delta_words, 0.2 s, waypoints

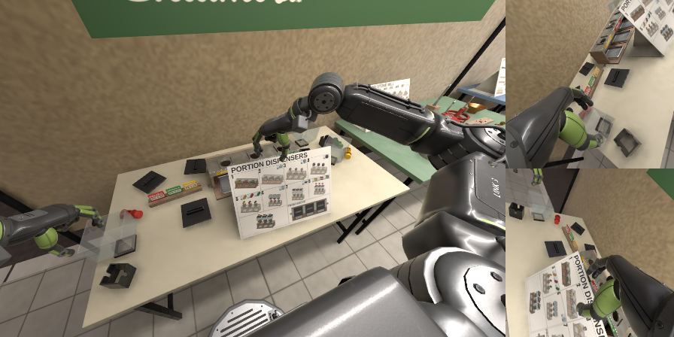R 55 332 399, 0 100 0, -88 0 48, 59, tips 15 10 124, 24 84 126, 6 84 125, -10 40 66, -21 40 59. L -426 422 181, 0 100 0, -24 0 -97, 59, tips 15 -10 125, 24 -84 125, 6 -84 126, -10 -40 66, -22 -39 60. Base. Head -21 45. Camera 674, 0 70 71, 100 0 0

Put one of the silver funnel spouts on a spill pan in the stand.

R away 1 tipaway 0t500500500i500500500r500500499l500500499 L away 1 tipaway 0 close 1t500500500i500499500m500500500r500500499l500500500 B519456500
